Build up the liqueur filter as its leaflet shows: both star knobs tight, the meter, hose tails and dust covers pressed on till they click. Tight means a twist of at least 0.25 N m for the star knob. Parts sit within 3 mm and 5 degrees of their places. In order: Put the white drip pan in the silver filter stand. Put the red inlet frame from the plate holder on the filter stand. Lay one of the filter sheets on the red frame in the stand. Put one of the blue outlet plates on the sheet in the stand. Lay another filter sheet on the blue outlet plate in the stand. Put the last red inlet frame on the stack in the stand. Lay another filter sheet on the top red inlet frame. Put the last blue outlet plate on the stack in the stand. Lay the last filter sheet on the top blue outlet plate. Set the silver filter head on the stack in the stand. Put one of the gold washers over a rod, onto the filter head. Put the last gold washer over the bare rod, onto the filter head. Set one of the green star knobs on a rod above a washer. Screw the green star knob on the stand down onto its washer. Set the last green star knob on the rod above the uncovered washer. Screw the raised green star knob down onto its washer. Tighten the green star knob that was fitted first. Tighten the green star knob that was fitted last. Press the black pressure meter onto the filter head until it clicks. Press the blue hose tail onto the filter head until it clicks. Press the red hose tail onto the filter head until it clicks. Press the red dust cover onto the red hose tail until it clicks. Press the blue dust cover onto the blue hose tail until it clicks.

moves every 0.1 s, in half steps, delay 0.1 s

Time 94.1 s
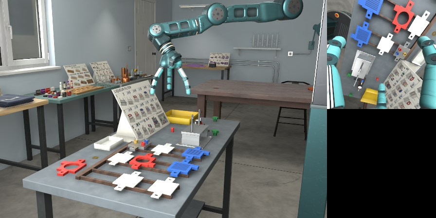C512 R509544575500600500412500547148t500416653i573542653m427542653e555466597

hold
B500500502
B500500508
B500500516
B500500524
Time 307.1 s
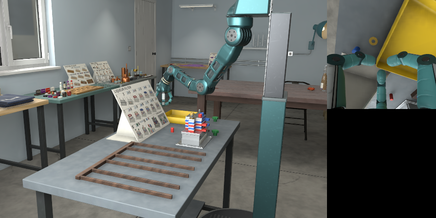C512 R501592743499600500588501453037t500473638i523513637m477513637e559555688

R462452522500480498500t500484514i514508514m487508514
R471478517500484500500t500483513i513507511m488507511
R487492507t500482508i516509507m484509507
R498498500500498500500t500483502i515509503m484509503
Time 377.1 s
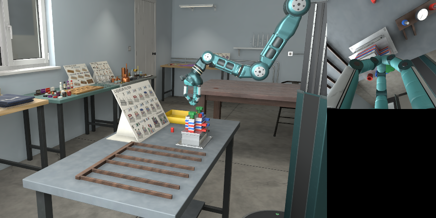C512 R541572652501600500598499517000t500494652i505503653m494503653e621529642

R517498494498442499500t500477501i519511500m481511500
R523502493498428499500t500479502i520512501m480512501
R524502491498420499500t500483502
R524502491500420500500
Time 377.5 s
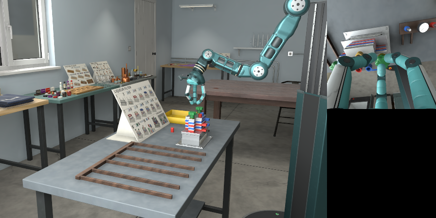C512 R545571651501600500579499561033t500474653i521512652m479512652e620529644

R521504492500428500500
R515510495498446499500
R509520496498464499500
R505530499498482499500
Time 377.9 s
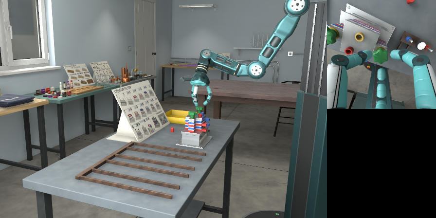C512 R549573649500600500543500590044t500470652i526515653m474515653e618528646

R503534499
R500522500
hold
R500500500
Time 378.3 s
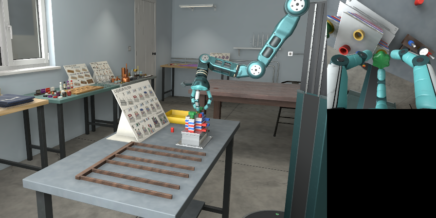C512 R550578649501600500538500592044t500470652i526515653m474515653e619528646

hold
Rt500503500i497498500m503499500
Rt500508500i492495500m507496500
Rt500512500i489494500m510494500
Rt500512500i489494500m511494500
Rt500504498i495497497m504497498
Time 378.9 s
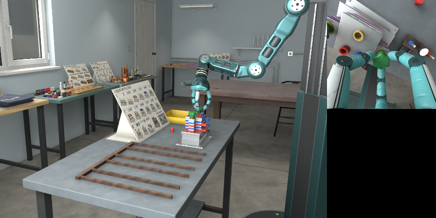C512 R549578649500600500538500592029t500477654i520511654m480511654e619528646

Rt500512493i484491490m514492491
Rt500520488i474485481m524486483
Rt500517491i478487486m519489488
Rt500515493i481489489m517490490
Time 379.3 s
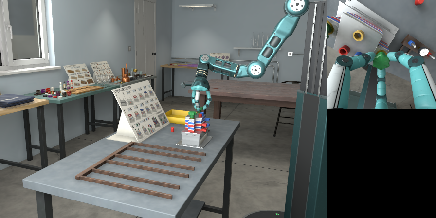C512 R549579649501600500538500592027t500477652i519511652m482511652e619528646

hold
R500498500500502500500
R500498500500512500500
R500498500502526501500
R500498500502542501500
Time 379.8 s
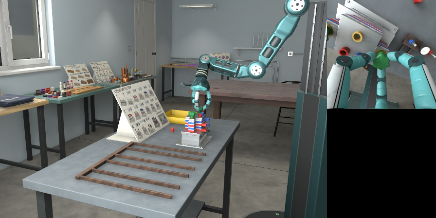C512 R549579649501600500547500588027t500477652i519511652m481511652e620529645

R500498500500554500500
R500498500500558500500
R500498500500560500500
R500498500502562501500
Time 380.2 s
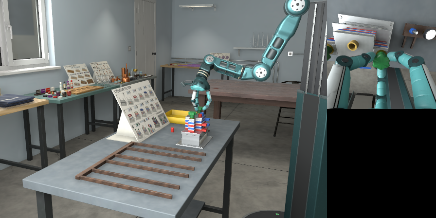C512 R549579649501600500575499567027t500477652i519511652m481511652e624531643

R500498500502560501500
R500498500502556501500
R500498500500552500500
R500498500500540500500
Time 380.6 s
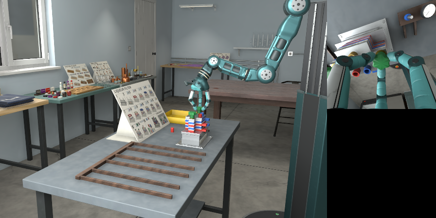C512 R549579649501600500597499525027t500477652i519511652m481511652e630533640

R500498500500526500500
R500498500502514501500
hold
hold
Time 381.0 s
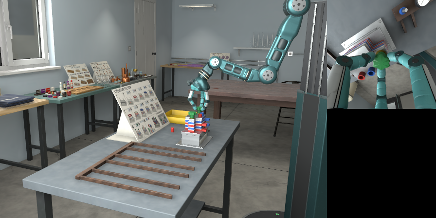C512 R549579649500600500599500512027t500478652i519511652m481511652e631533639

hold
Rt500515493i481488489
R501496503i481488489
Ri481488489
Ri482488489
Rt500517491i479486486m520488488
Rt500520490i476485484m522486486
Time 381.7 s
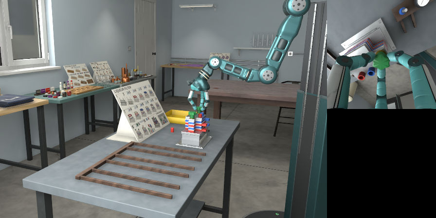C512 R549579649500600500599500513027t500478652i518511652m481511652e631533639

Rt500522489i474483482m525485484
Rt500511495i486491492m513492493
Rt500499500i500500501m500500501
Ri501501500m499500500
Rt500498500i501501500m499501500
Rt500498500i502501499m499501499
Rt500498500i502501500m499501499
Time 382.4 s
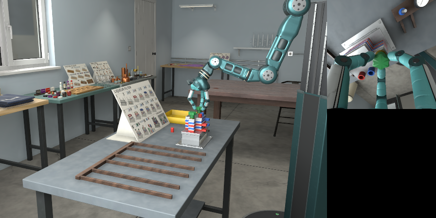C512 R549578649500600500599500513033t500475652i520512652m479512652e631533639

Rt500495500i506503500m496503499
Rt500496500m495503500
hold
Rm498501501
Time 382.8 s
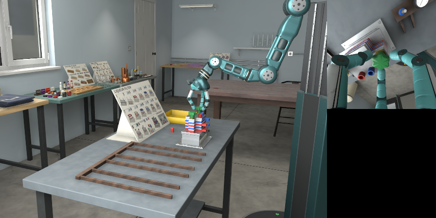C512 R549578649500600500599500513043t500470652i525515652m474515652e631533639

R501500498498492499500
R500500500498478499500
R500500500500460500500
R500500500500442500500
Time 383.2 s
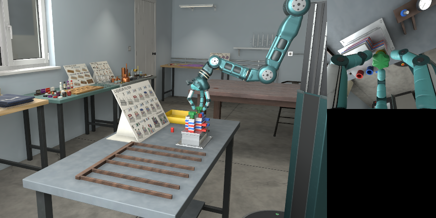C512 R550578649500600500596499528044t500470652i526515652m474515653e630533640

R500500500500426500500
R499500502498416499500
R500500500498418499500
R499498502500428500500
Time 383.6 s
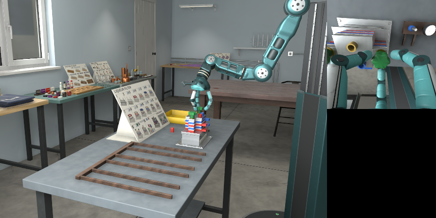C512 R550578649501600500566499575044t500470652i526515652m474515653e624530644

R500498500500444500500
R500500500498460499500
R500500500498478499500
R500500500500490500500
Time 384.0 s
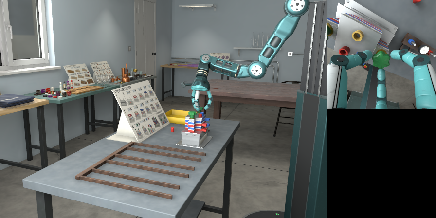C512 R550578649501600500540500592044t500470652i526515652m474515653e620528646

R500500500500498500500
hold
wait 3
R500502500
hold
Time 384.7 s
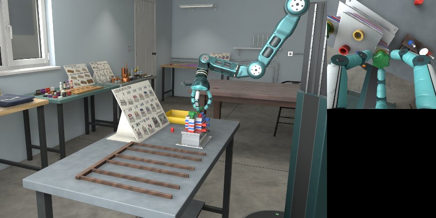C512 R550578649500600500538500592044t500470652i526515652m474515653e619528646

hold
hold
Rt500505500i495497500m505497500
Rt500510500i491495500m510494500
Rt500511500i490494500m511494500
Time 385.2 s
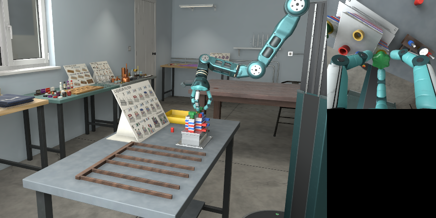C512 R550578649500600500538500592036t500474652i523513652m477513653e619528646

Rt500508501i490494500m510494500
Rt500505497i493496496m506496496
Rt500514492i482490488m517490488
Rt500522486i473484480m527485480
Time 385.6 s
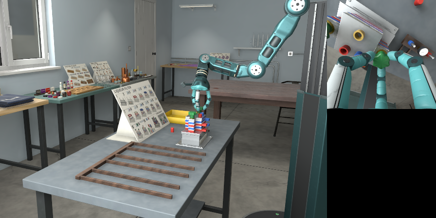C512 R550578649500600500538500592028t500477653i519511653m481511652e619528646

hold
Rt500521489i474485483m525485483
hold
R500496500500506500500
R500496500500520500500
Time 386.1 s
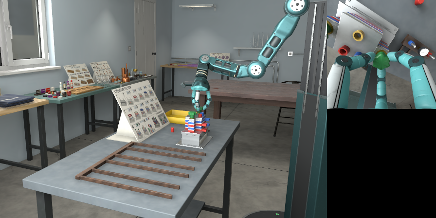C512 R550579649501600500539500592027t500478651i519511652m482510651e619528646

R502498501500534500500
R502498501500548500500
R502498501502556501500
R500496500502560501500t500519491i477486486m522487486
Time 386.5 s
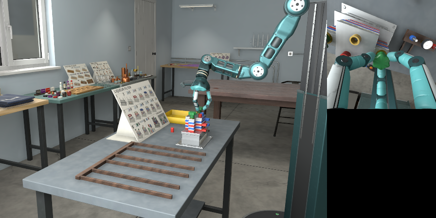C512 R550579649501600500563500578027t500478651i519511652m482510651e624530644

R502498501500562500500t500521489i475485483m525485483
R502498501500562500500i475485483
R502496501502562501500i475485483
R500496500502558501500i475485483
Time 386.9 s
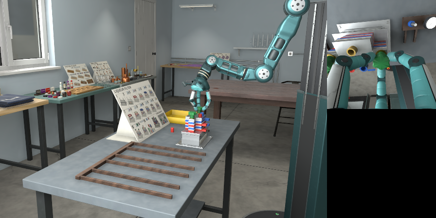C512 R550579649501600500587499549027t500478651i519511651m482510651e628532642

R499496502500544500500
R501496503500526500500
R501496503502514501500
R501496503502510501500
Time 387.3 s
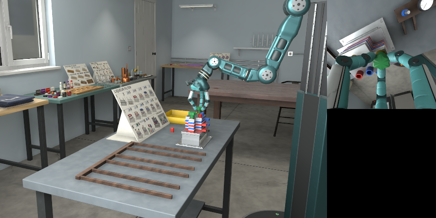C512 R550579649501600500598499519027t500478651i519511651m482510651e630533639

R501496503500508500500
R501496503500508500500
R501496503500508500500
hold
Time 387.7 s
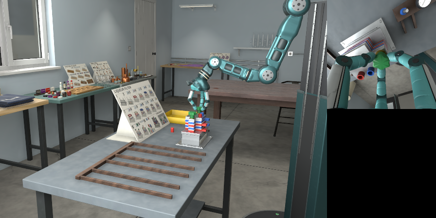C512 R550579649501600500599499514027t500478651i518511651m482510651e631533639

hold
Rt500516493i481488489m519488489
Rt500506498i493496497m507496497
Rt500499500i501500500m499500500
Rt500499500
Rt500498500i501501500m499501500
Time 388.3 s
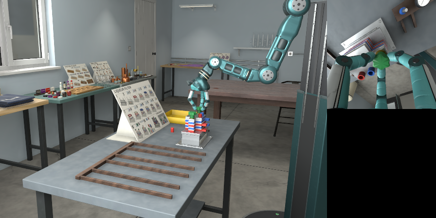C512 R550578649500600500599500513030t500476652i520511652m480512652e631533639

R500500500t500498499i502501499m499500499
Rt500496499i505503500m496502499
Rt500495500m495503499
Rt500497501i504503501m495503500
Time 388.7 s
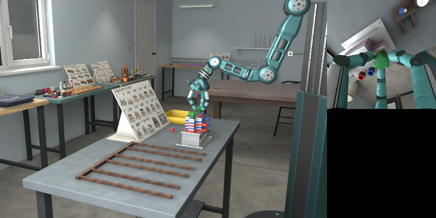C512 R549578649500600500599500512035t500473651i521512651m478513652e630533639

Rm497502501
R500500500500498500500
R500500500500484500500
R500500500500468500500t500499500
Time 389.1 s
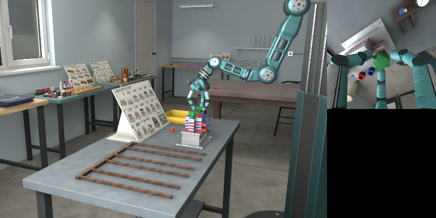C512 R549578649500600500599500513043t500470652i525515652m473515652e630533639

R502500501500450500500
R502500501500436500500
R500500500500422500500
R500500500498414499500
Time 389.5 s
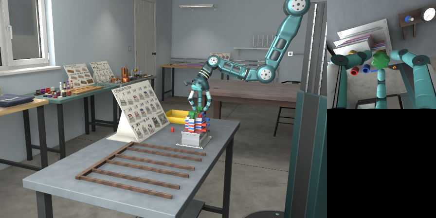C512 R550578649500600501586499551044t500469652i525515652m473515652e627532642

R498500499498420499500
R497498501498434499500
R499498502500454500500
R500500500500470500500
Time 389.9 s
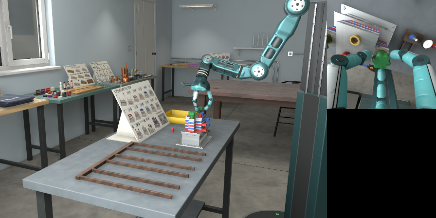C512 R549578649500600500547500588044t500469652i525515652m473515652e620528645

hold
R500498500500496500500
hold
hold
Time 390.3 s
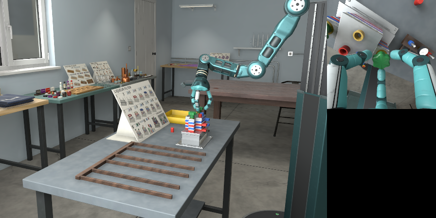C512 R550578649500600500538500592044t500469652i525515652m473515652e619528646

Rt500502500i498499500m502499500
Rt500508500i493496500m507496500
Rt500511500i490494500m510494500
Rt500511500i490494500m510494500
Rt500502500i498499500m503498500
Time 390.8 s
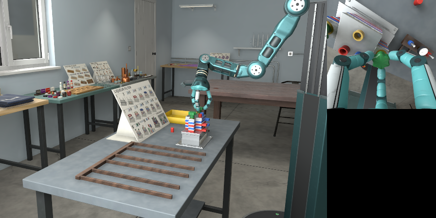C512 R549578649500600500539500592030t500476653i520511653m480512653e619528646

Rt500508495i489494493m510494494
Rt500517490i478487485m520488486
Rm520489487
Rt500516493i481489489m517490490
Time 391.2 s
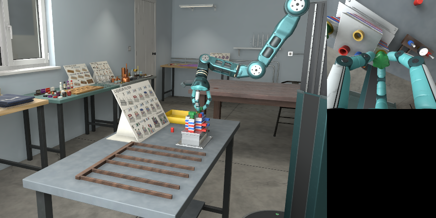C512 R549578649500600500539499592028t500477652i519511652m481511652e619528646

Rt500515493
R502498501500502500500
R502498501500512500500
R500498500500526500500
R500498500500542500500t500518492i479487487m520488488
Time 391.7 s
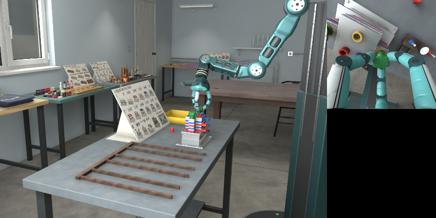C512 R549579649500600500546500589027t500477652i519511652m481511651e620529645

R502498501500554500500t500520490i476486485m523487486
R502498501500560500500t500522489i474484483m525485484
R500498500500562500500
R500498500502564501500i474484483
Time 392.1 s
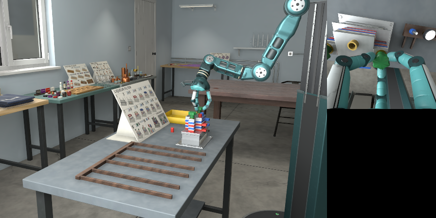C512 R549579649501600500577499563027t500477652i518511652m482511651e626531643

R502498501502562501500i474484483
R500498500500546500500
R500498500500530500500
R500498500500522500500
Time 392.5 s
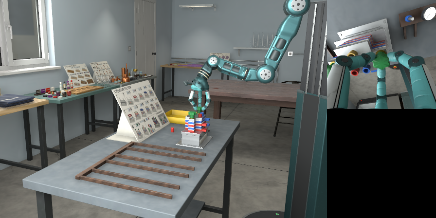C512 R550579649501600500594499535027t500477652i518511652m482511651e629533641

R500498500500520500500
R500498500502520501500
R500498500502518501500
R500498500500516500500i474484482
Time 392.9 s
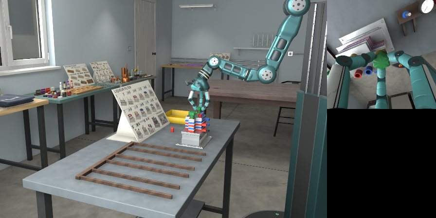C512 R550579649500600500597500525027t500477652i518511652m482511651e630533640

R501498503500512500500i474484482
R501498503500510500500i474483482
R500498500500510500500i474484483
R500498500500512500500i474484483
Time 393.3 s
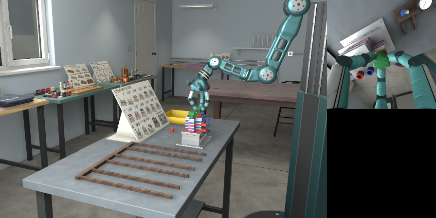C512 R550579649500600500598500517027t500477652i518511652m482511651e630533639

R500498500500510500500i474483482
Ri474483482
Ri474483482
R500498500500504500500i474483482
Ri474483482
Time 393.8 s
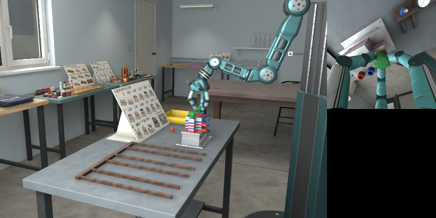C512 R550579649500600500599500514027t500477652i519511652m481511651e631533639

Rt500517492i480487488m519488489
Rt500506498i493495497m507496497
Rt500499500i501500500m499500500
Rt500499500
Rt500498500i501501500m499501500
Rt500498500i501501500m499501500
R502500501t500494500i506503500m495503500
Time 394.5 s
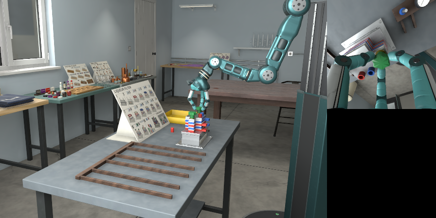C512 R549578649500600500599500513032t500475652i520512652m479512652e630533639

Ri506504500m494504500
hold
hold
hold
